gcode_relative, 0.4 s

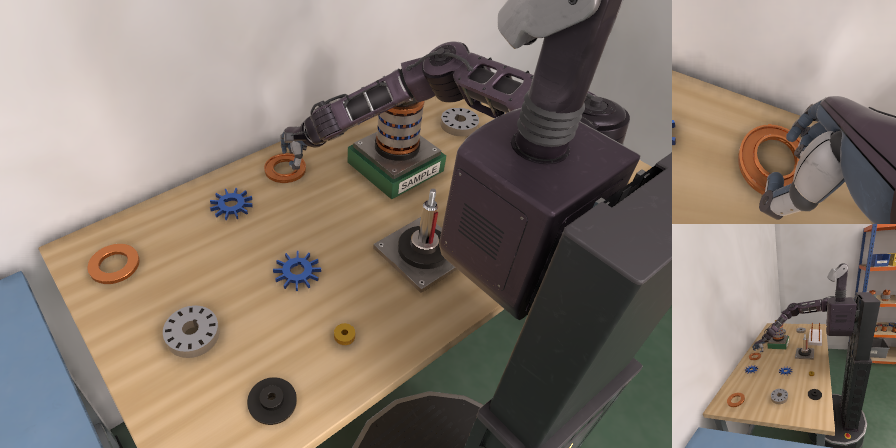R 651 0 59, 12 28 -95, 97 -25 5, 24, tips 13 14 90, 13 64 92, 5 37 62, -9 34 55, -18 33 50. Base. Camera -226 520 891, 55 -42 -72, -60 -80 0

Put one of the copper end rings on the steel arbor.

G91 G1 X-0.2 Y-0.3 Z-10.1 A0.0 B0.0 C0.0 S23.5
